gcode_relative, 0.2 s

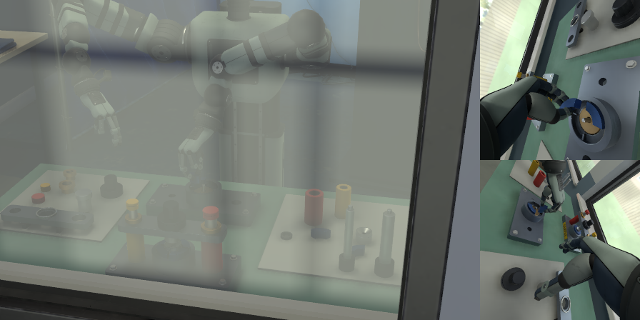R 449 -253 173, 0 0 -100, 59 80 0, 81, tips 13 -11 103, 20 89 104, 5 90 105, -8 34 55. L 471 -21 102, 11 12 -99, -85 53 -3, 10, tips 13 -27 104, 20 -49 105, 5 -50 106, -9 -36 47. Base. Camera 1944 450 844, -88 -21 -42, -23 97 -1

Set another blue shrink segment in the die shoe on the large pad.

T1 G91 G1 X0.0 Y0.4 Z0.1
T2 G91 G1 X-0.1 Y0.2 Z-4.2 A0.0 B0.0 C0.0 S0.0
